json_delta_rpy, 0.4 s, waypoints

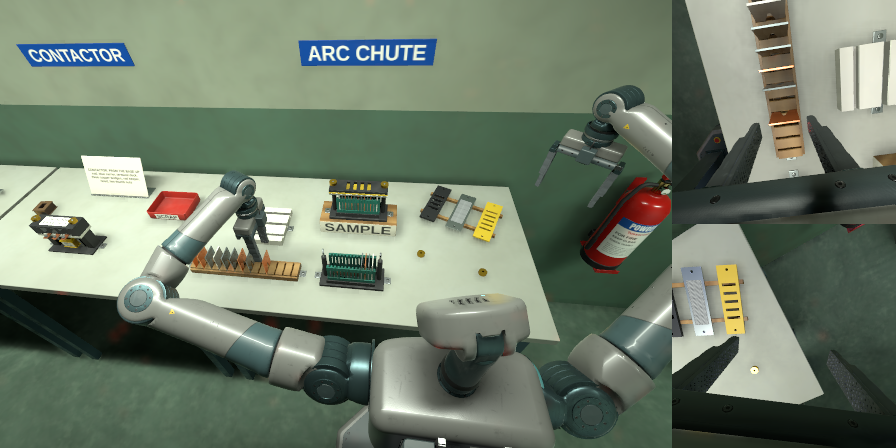R 602 -359 278, 0 0 -100, -58 -81 0, 128. L 441 522 125, 0 -1 -100, 100 0 0, 66. Base. Camera -168 156 923, 67 13 -73, 13 -99 -6

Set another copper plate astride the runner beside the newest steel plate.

{"right": {"position": {"x": 0.1, "y": -0.4, "z": -0.2}}, "left": {"position": {"x": 0.5, "y": 2.3, "z": -36.1}, "rotation": {"roll": 0.6, "pitch": -0.1, "yaw": 0.0}}, "base": {"forward": 0.0, "left": 0.2, "turn_left": 0.0}}
